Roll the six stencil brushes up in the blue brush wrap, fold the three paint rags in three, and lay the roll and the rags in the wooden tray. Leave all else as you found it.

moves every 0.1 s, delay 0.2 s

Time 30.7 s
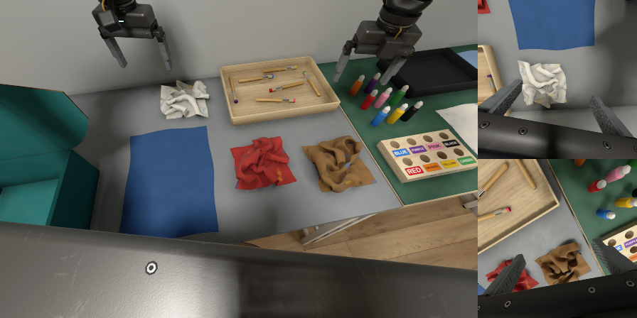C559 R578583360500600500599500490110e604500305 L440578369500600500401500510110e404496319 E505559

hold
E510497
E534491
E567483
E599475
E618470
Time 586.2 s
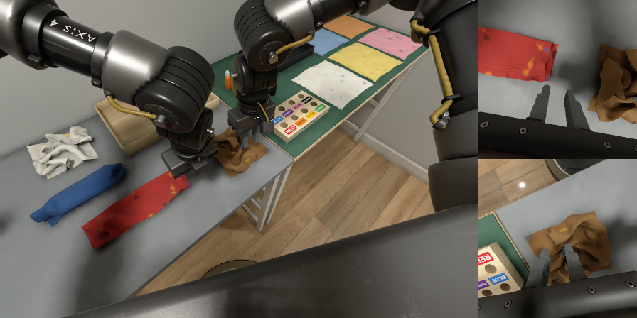C555 R509609343500600500416500445025e564511340 L473611318484597518578502562025e432513310 E486555

R515506504500493500500 L526508499507497505500
R513511504500494500500 L522512501506498505500
R511515503500495500500 L518515503505499504500
R508517503500496500500 L514516505505499503500e526519501
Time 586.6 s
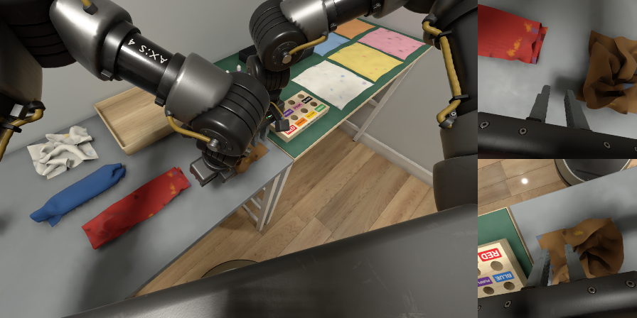C555 R515612345500600500422500437025e569513340 L484614318477594526575501566025e451515310 E486555

R506517502500497500500 L510516506504500503500e516529505
R505516502500497500500 L505513505e507528506
R504515501 L502507503e501516504
hold
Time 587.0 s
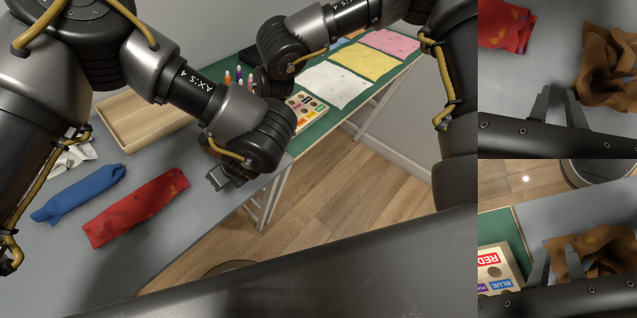C555 R518619346500600500426499433025e571517342 L488620320473591530575500566025e459525311 E486555

hold
hold
hold
hold
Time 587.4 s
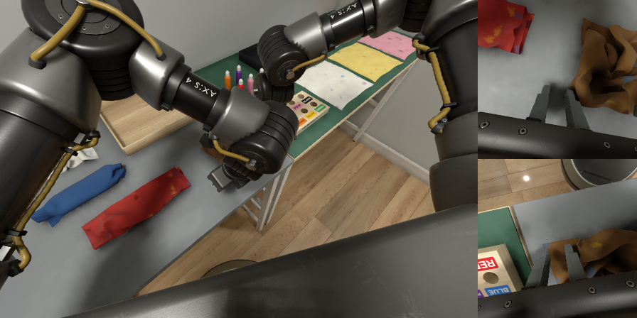C555 R519621346500600500426499433025e571519342 L489621320473591530575500566025e459526311 E486555

R499500501
hold
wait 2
R500502500 L500503502498504498500e494495500
R500505499 L500506505495509497500e489490500
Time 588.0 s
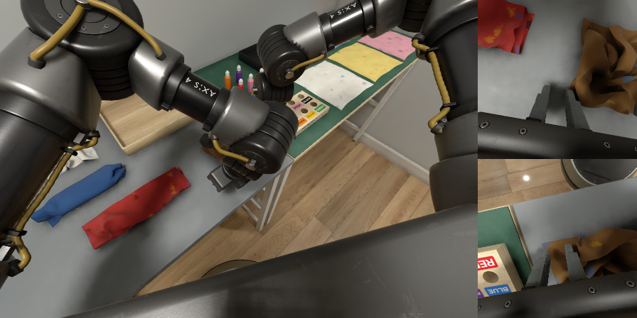C555 R518621346500600500426499433025e571519342 L489621320473591530575500566025e458526311 E486555

R500506499501500499500 L499506506494511496500e486488500
R500506500 L499505505495510496500e483493502
R500505500 L500506504496509496500e484499503
R501505500 L500506504496507497500
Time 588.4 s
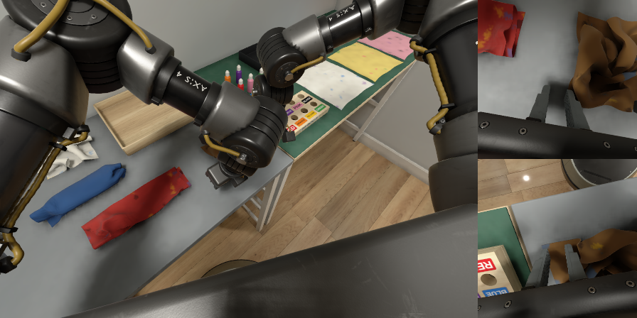C555 R518623346500600500426500433025e570520343 L488623322480594527582501557025e453523312 E486555

R501506500 L500505505497505498500
R501506500 L500505505
R500505500 L500504504500501499500
R500504500 L500503502
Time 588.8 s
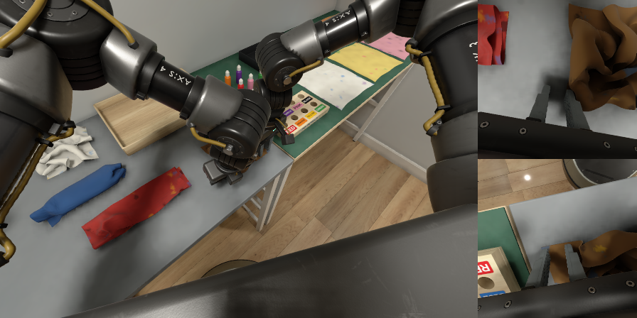C555 R519625346500600500426501433025e569522343 L488625324486596524587500550025e449524313 E486555

hold
L499502500
L498502498
L496502494
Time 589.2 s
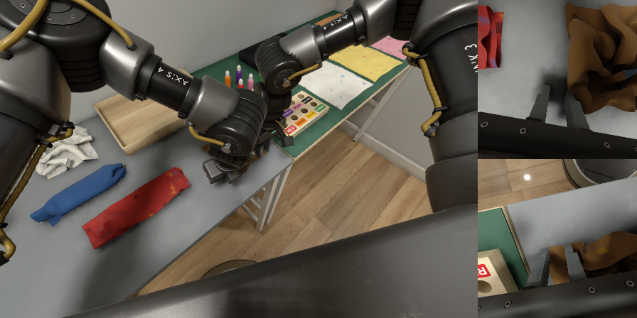C555 R519626346500600501426501433025e569523344 L489626325487596525587499549025e449524313 E486555

L495502491
L494502489
L494502489
L494502488e502494498
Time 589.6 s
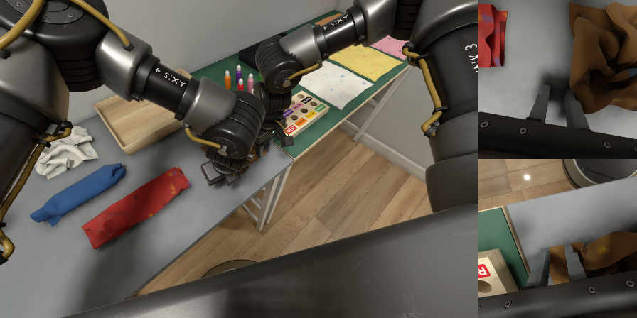C555 R519626346500600501426501433025e569523344 L487626322487596525587499549025e448524313 E486555

L494502489e503494498
L495502490
L496502492
L496502494
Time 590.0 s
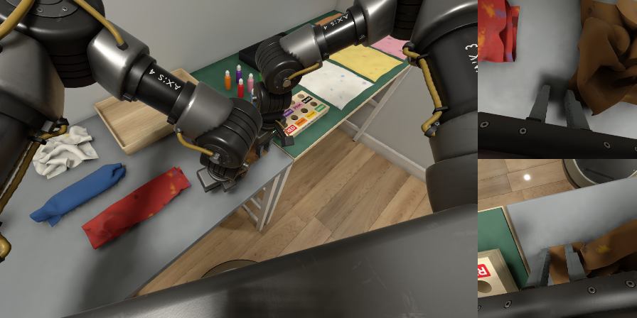C555 R519626346500600501426501433025e569523344 L485626318487596525587499549025e448522313 E486555

L497502496
hold
hold
L502499501499499500500
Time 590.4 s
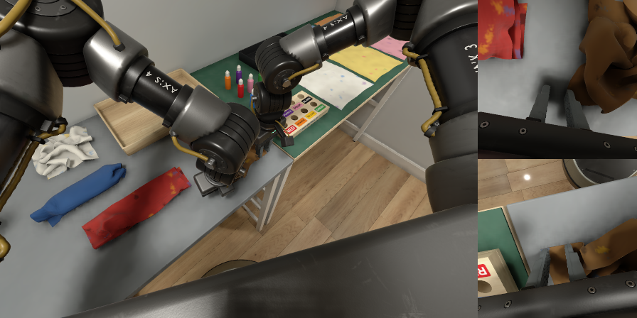C555 R519626346500600501426501433025e569523344 L484626316487596525587499549025e448522313 E486555

L505497502498498500500
L508497505498495500500
L510498506498493499500
L510499506498493499500
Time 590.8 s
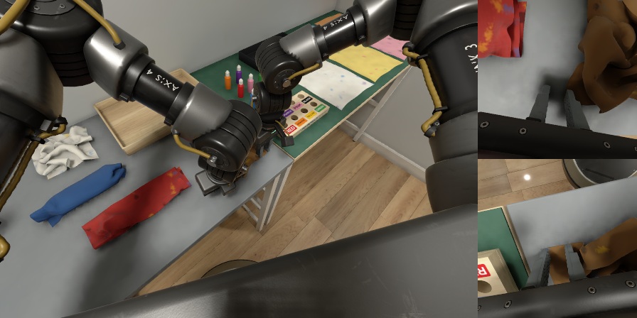C555 R519626346500600501426501433025e570523344 L486625317486596523586500552025e449522312 E486555

L509500506498494499500
L508500505499495499500
L508501504499495499500
L506502503
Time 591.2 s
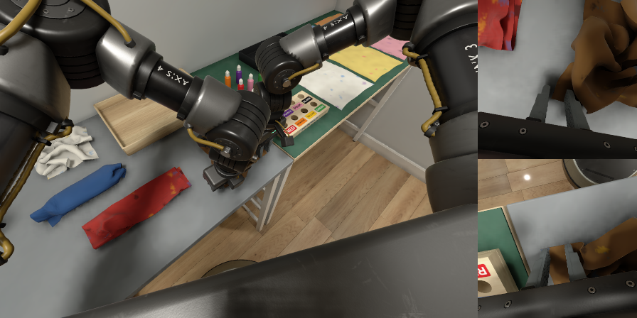C555 R519626346500600501426501433025e569523344 L490625319486597519581500559025e450523312 E486555

L504503503499498499500
L502503502
L501503501500499500500
L501502501500500500497
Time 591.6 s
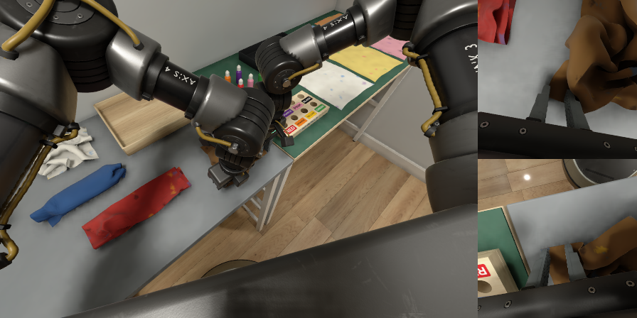C555 R519626346500600501426501433025e569523344 L492626320486597518578500562025e451524313 E486555

L500502501500500500500
hold
hold
hold
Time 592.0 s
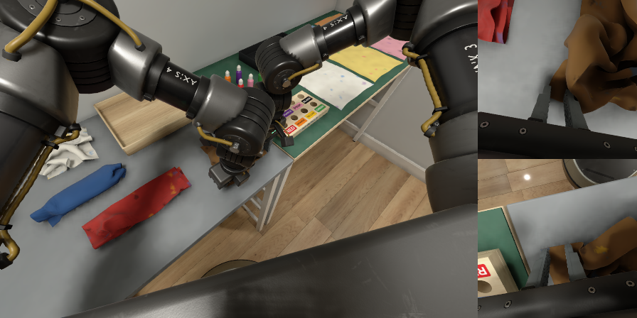C555 R519626346500600501426501433025e569523344 L492626320486597518578500562022e451524313 E486555

hold
R500502500500500500497 L499502500500500500497
L499502500500500500508
R501502501500500500497
L499502499500500500497
R502502501500500499497 L498502499
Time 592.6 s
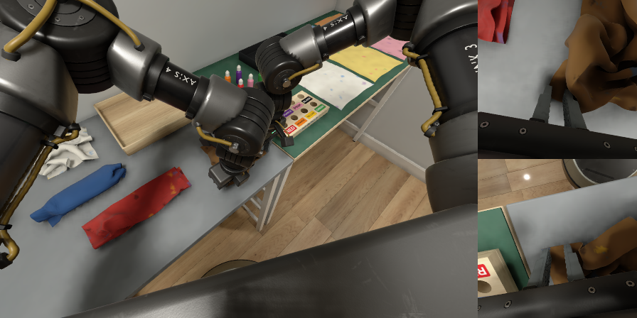C555 R519626346500600501426500433020e570523344 L492626320486597518578500562020e451524313 E486555

R502502501
R502502501500500500497
R502502502 L499502500500500501497
R502502502500500500497 L498502499
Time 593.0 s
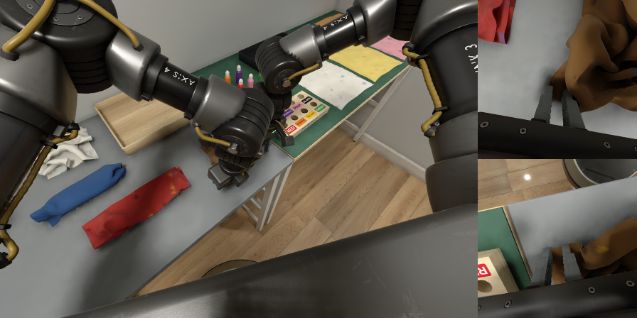C555 R519626347500600501426501433015e570523344 L492626320486597518578499562017e451524313 E486555

L498502499500500500497
R502502501500500499497
L498502500500500500497
R502502501500500500497
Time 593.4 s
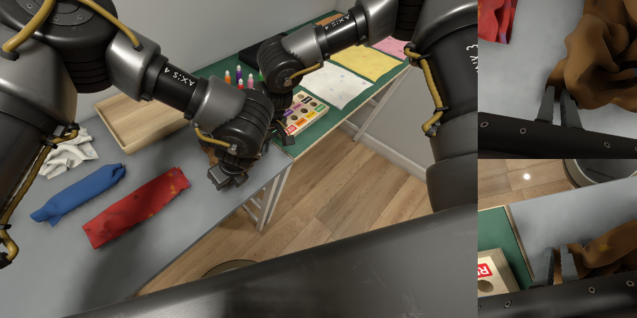C555 R519626347500600501426500432008e570523344 L491626320486597518578499562011e451524313 E486555

L499502500500500500497
R502502501499500500497 L499502499
R502502501 L498502499
R502502501500500499500
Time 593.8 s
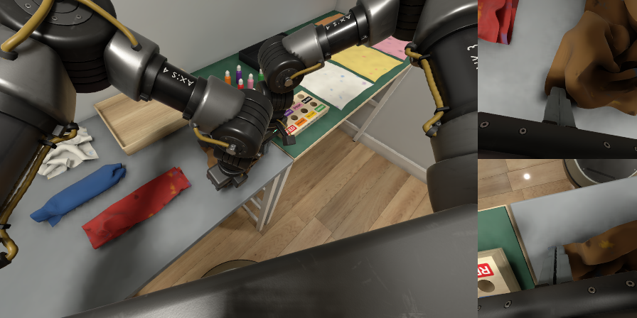C555 R520626347500600500426500432000e571523344 L491626319486597518578499562000e450524313 E486555

R502502501
L499502500
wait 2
R502502501 L497502497
R503502502 L494502493
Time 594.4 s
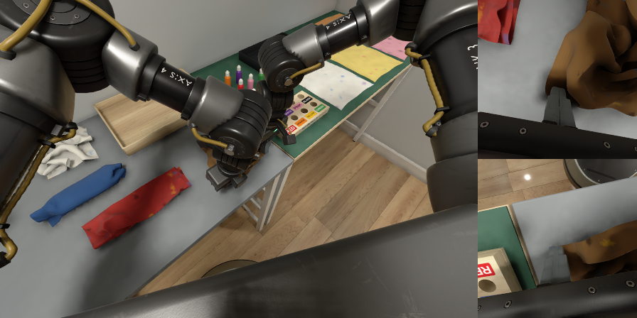C555 R520626348500600500426501432000e571523344 L490626319486597518578499562000e450524313 E486555

R504502502 L493502491
R504502502 L493502491
R504502502 L494502492
R503501501 L495502494
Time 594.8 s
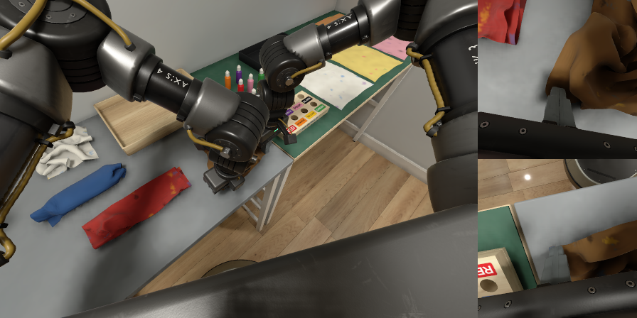C555 R521626348500600500426501432000e572523344 L489626317486597518578499562000e449524313 E486555

R501498500 L498498497
R500495499 L500494500
R499494499
L500497500
